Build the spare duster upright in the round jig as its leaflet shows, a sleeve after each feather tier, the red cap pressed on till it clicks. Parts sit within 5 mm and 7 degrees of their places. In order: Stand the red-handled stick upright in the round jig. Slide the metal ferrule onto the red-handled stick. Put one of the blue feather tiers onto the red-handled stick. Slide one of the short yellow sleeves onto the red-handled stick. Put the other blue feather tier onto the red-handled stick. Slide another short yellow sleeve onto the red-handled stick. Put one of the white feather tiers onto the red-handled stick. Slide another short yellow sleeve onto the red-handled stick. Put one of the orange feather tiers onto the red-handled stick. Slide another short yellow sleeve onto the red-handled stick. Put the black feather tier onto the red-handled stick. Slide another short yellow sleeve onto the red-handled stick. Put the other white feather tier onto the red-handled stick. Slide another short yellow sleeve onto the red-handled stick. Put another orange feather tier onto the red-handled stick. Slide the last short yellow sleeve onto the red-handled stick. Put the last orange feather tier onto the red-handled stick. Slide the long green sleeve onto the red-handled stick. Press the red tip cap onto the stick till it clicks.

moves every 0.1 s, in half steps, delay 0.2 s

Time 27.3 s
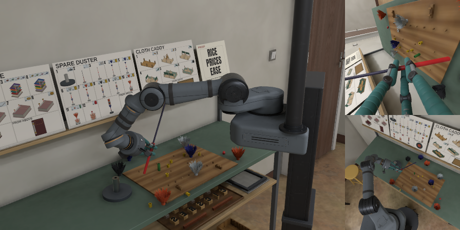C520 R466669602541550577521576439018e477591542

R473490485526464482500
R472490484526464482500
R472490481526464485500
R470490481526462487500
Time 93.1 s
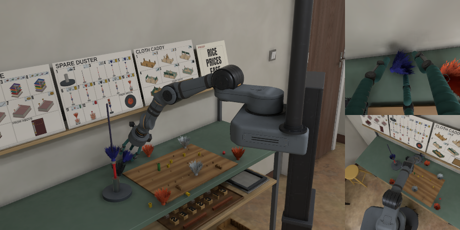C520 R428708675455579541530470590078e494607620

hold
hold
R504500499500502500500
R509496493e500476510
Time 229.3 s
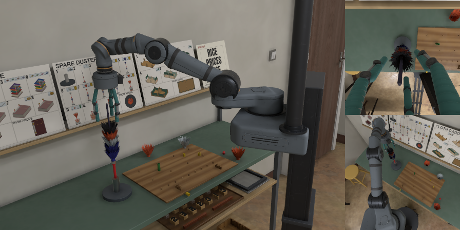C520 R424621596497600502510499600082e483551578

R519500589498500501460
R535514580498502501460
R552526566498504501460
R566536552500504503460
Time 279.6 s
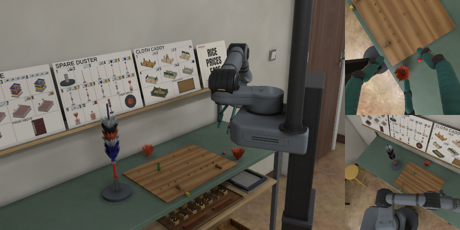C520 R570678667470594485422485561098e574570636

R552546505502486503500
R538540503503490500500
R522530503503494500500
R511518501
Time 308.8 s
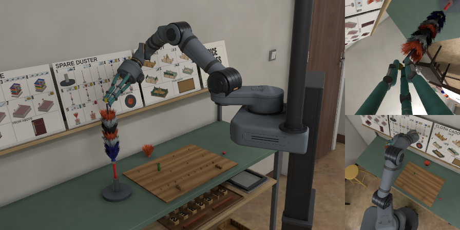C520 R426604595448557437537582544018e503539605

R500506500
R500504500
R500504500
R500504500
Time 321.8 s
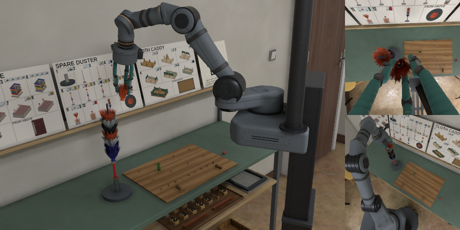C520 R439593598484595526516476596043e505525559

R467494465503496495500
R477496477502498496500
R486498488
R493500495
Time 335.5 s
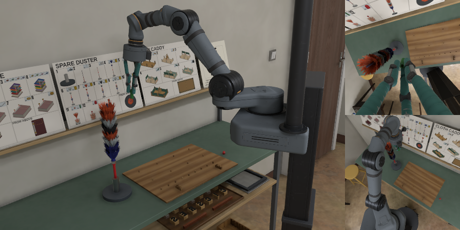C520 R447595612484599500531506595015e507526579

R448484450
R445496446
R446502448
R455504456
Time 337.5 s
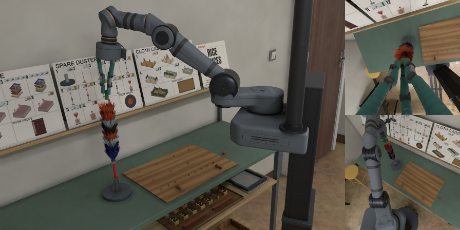C520 R425593592485599500532505595015e490538575

R497512500
R500512500
R500510500
R500508500
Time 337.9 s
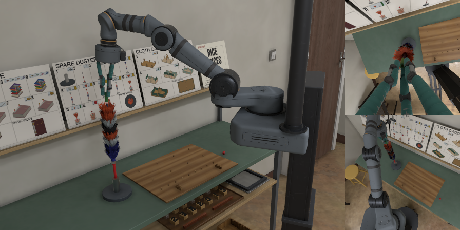C520 R425596592485599500532505595015e490539575

R500506500
R498504501
R500504500
R500504500
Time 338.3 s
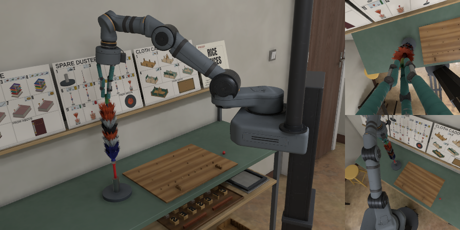C520 R425597592485599500532505595015e490539574

R500504500
R500506500
R500508500
R500508500
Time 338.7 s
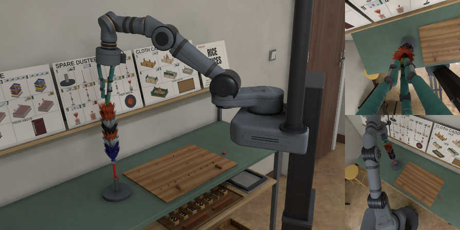C520 R425598592485599500532505595015e490538574

R500510500
R500510500
hold
hold
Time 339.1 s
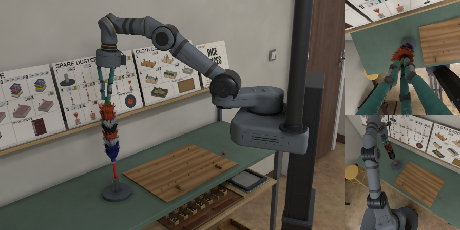C520 R425600592485599500532505595015e491538573

R500500500
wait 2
R500504500
R500510500502500499500
R500518500
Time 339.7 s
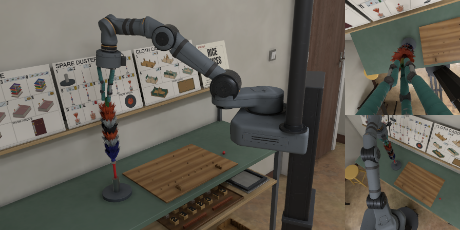C520 R425601592485599500532505595015e491538573

R500524500500500497500
R500528500
R498528501
R498520501
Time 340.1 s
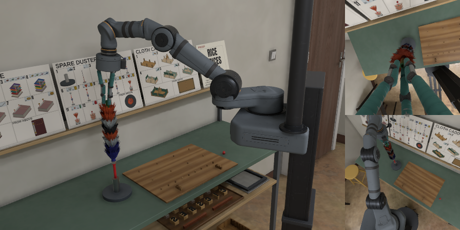C520 R425605592486599501532504595015e490540572

R499512498500500500516
R500506500
hold
hold
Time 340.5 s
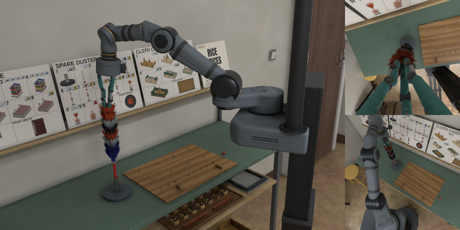C520 R424609592487599501532504595019e490541572

hold
hold
hold
hold
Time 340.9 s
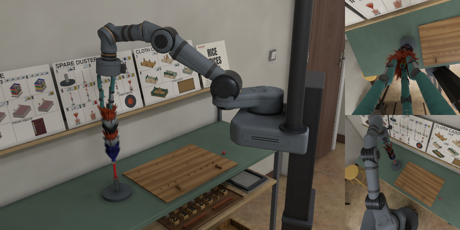C520 R424609592487599501532504595031e490541572

R500490500
R501478502
R503464508
R506454518
R515460544
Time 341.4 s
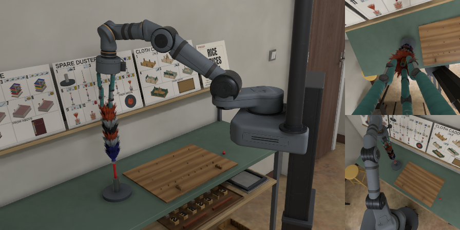C520 R425604592487599501532504595031e490540573

R523476568
R536494581
R547510580500498500506
R562526569502498499500e538478513
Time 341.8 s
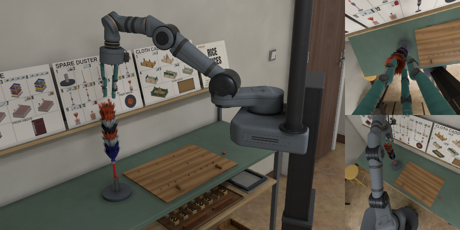C520 R430598605487599501532504595031e492538582

R573538557505500496500
R579546552505500496500
R581550551505500496500
R582552555505500496500
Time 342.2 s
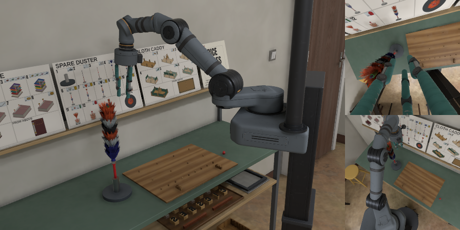C520 R444606619488599502531502595037e502533583

R580550554505500493500
R582550552505500493500
R580550549505498496500
R581552551505498496500
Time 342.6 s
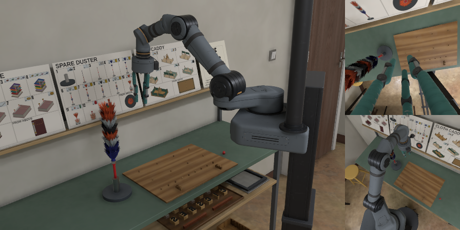C520 R462617631490599505531498595037e510531586

R581554551505500496500
R578558548505500496500
R576560542505500496500
R577564539508502497500
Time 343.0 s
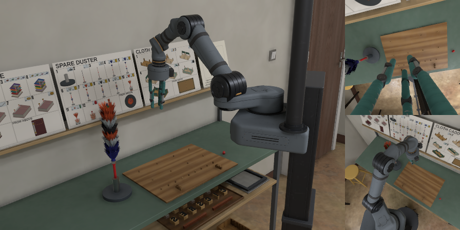C520 R479629642492599508530494595037e516532591

R575566537
R576570535506500498500
R576572535506500498500
R572572533507502499500
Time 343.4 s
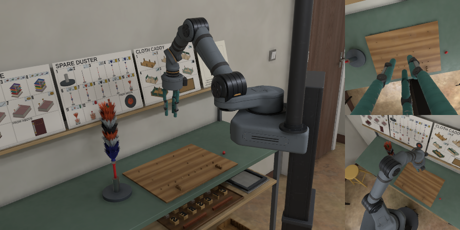C520 R496644650494599512531490595037e521536598

R574570533507502499500
R576572532506502498500
R574570533508502497500e535548531
R575572530509502498500e536548530
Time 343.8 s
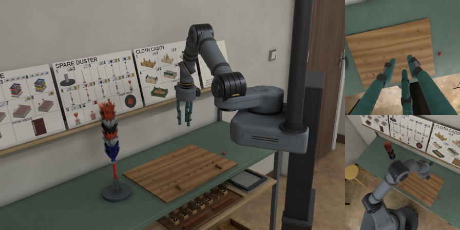C520 R512660657495598516531486594037e528544607

R575570527510502500500
R577570526510502500500
R578570528510502497500
R578570525512502496500
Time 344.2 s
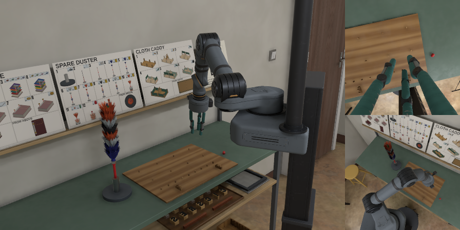C520 R528676664495597522533480592037e536555614

R579568522515504496500
R573562519518504494500
R571556516520502490500
R566552516523502484500
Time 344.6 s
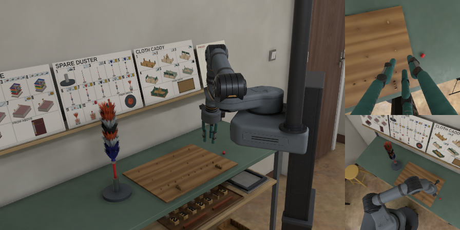C520 R545690668499595532534470589037e545568618

R562548515525502480500
R552536508524502479500
R540524502522504480500
R526514500516502485500
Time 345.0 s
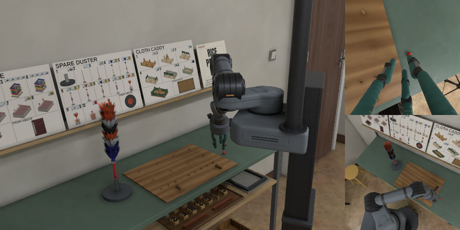C520 R558700671511587547530452582037e549579621

R514510502510500490500
R505504503506500495500
hold
hold
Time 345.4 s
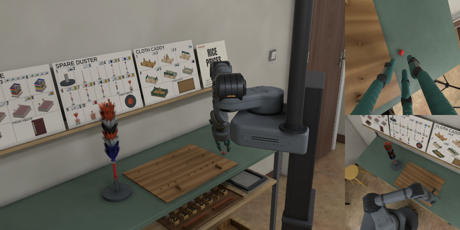C520 R562703671518582554526443578037e548585619

hold
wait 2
R498500501
R500500503
hold
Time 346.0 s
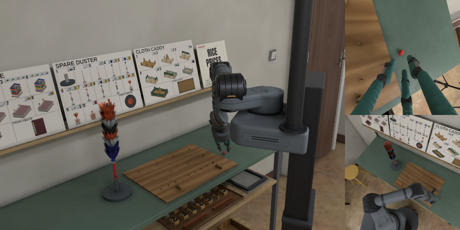C520 R562703672518582555526442577037e548585619

hold
hold
R499504506500498500495
R500510516500492500500
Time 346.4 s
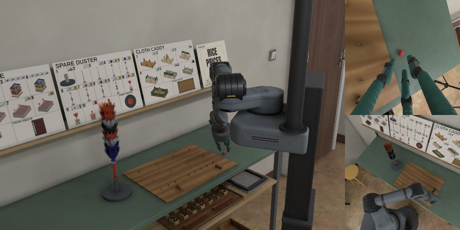C520 R562703672518582555526442577037e548585619

R499520531500486500500
R501528540500482500500
R501530540500484500500
R503530533500488500500
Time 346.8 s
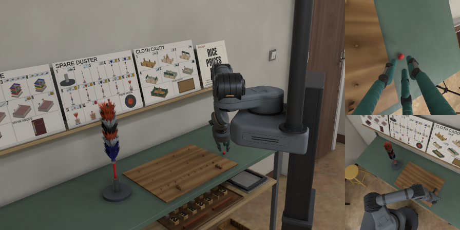C520 R562707678514582556519442579032e551589622

R503528526501492502500
R502524519
R501516512
R502510506
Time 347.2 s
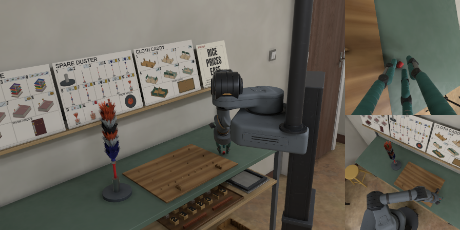C520 R563713684510582557515442580032e553596625

R500506503
hold
R500506503498500501500
R500506503498500501468
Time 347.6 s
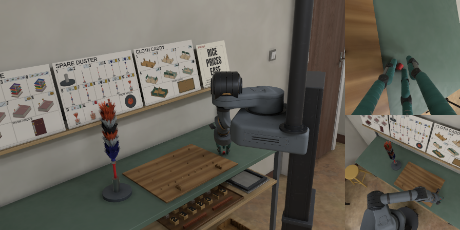C520 R563713684510582557515442580032e553597625

hold
hold
hold
hold
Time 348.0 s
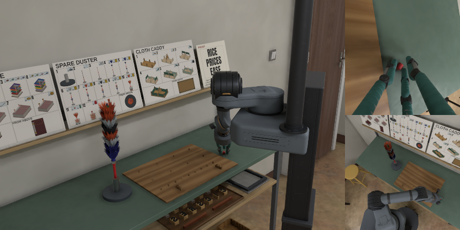C520 R563714685510582556515443581021e553597626

hold
hold
hold
hold
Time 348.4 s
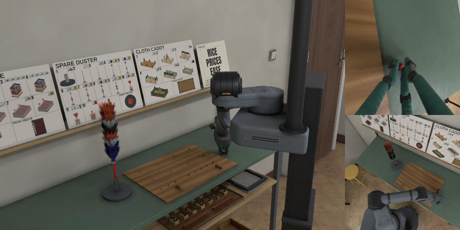C520 R563714685510582556515443581019e553598625

hold
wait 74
R500494500
R498484501
R492474496494502502500
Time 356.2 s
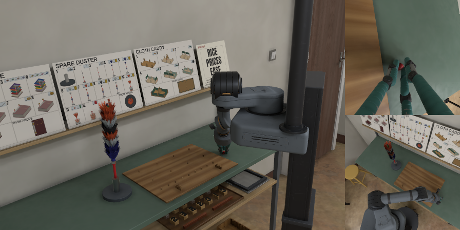C520 R563714685510582556515443581018e553597625

R480468488487506506500
R463468478477508510500
R451470470470510514500
R440464463467512516500
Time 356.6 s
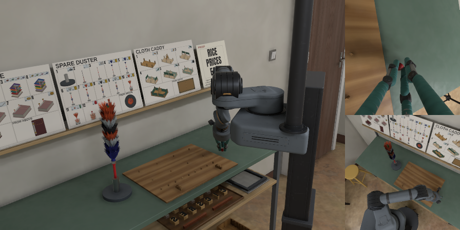C520 R559707682508587549520451585018e551588627

R432456459468510515500
R427450456473508514500
R424444453476506514500
R420440451476506514500
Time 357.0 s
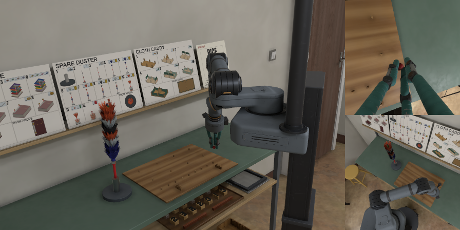C520 R545698674502596529531472591018e543573630

R419438449476506514500
R422438452478506515500
R422438452478506515500e472452474
R419436449476506514500
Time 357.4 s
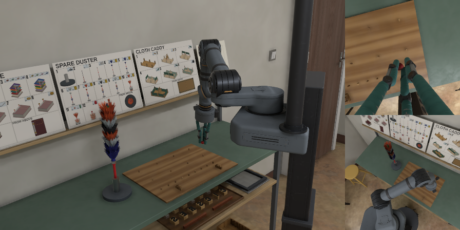C520 R528685663493599513536490593018e536558629

R420436451477506513500
R420438451478506515500
R420436451478506515500
R423434451477506513500
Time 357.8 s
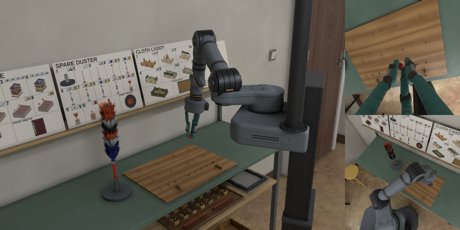C520 R511671652484599499541508591018e530548623

R423432451477506513500
R424430453477504513500
R427430453479504512500
R430428453479506512500
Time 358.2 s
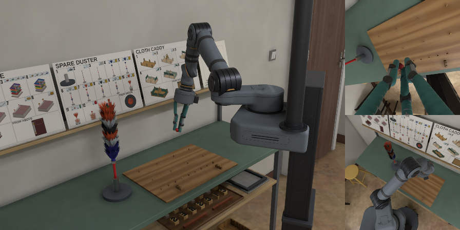C520 R495657642475596484543525587018e525540618

R429428452477506510500
R429426452477504510500
R430426453479504509500
R430424453480504510500
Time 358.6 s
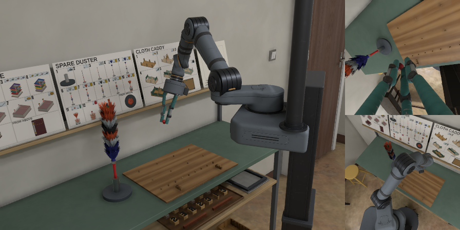C520 R480641631468591471543540580018e521534613

R430424453480504510500
R430424453479504509500
R430426453479504509500e486498483
R430426453479504512500
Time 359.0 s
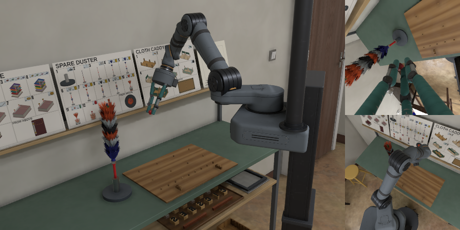C520 R465625621462584460543554573018e518531608

R429424452479504512500
R430424453479506509500
R431428455479506509500
R431430455480504510500
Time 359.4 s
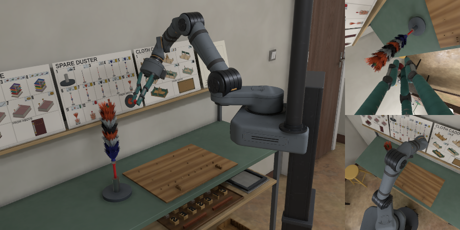C520 R450609611456575450541566563018e515530604

R431440455482504509500
R433456456481504508500
R438472460482502506500
R448488470487502506500
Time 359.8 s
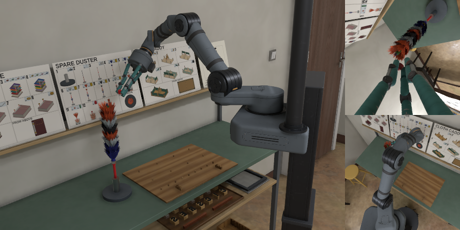C520 R436596601451564442539576551018e510531603

R459500477491502505500
R475506484494502505500
R485506491497502502500
R493504498
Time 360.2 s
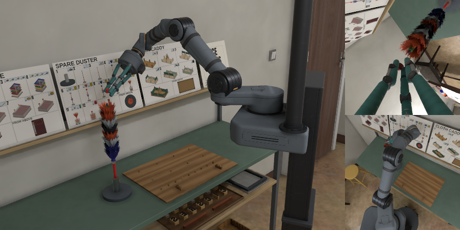C520 R426595595448558437537581545018e505535603

hold
hold
hold
hold
hold
